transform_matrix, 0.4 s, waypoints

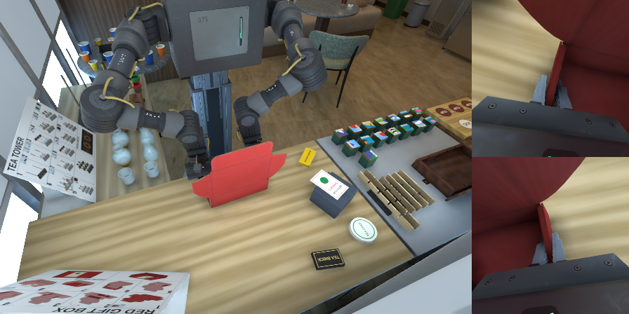R 508 -192 38, 47 2 -88, 3 -100 0, 9. L 499 35 26, 45 11 -89, 8 -99 -8, 16. Base. Camera 1017 -266 787, -63 23 -74, 34 94 1
right matrix: 0.884 0.035 0.466 0.508 0.031 -0.999 0.015 -0.192 0.466 0.001 -0.885 0.038; gripper: 0.009
left matrix: 0.888 0.083 0.452 0.499 0.037 -0.993 0.110 0.035 0.458 -0.081 -0.885 0.026; gripper: 0.016
base: 0.000 0.000 0.000

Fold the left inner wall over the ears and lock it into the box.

right matrix: 0.884 0.033 0.466 0.509 0.030 -0.999 0.014 -0.192 0.466 0.002 -0.885 0.038; gripper: 0.000
left matrix: 0.879 0.099 0.466 0.501 0.040 -0.990 0.135 0.037 0.475 -0.100 -0.874 0.011; gripper: 0.012
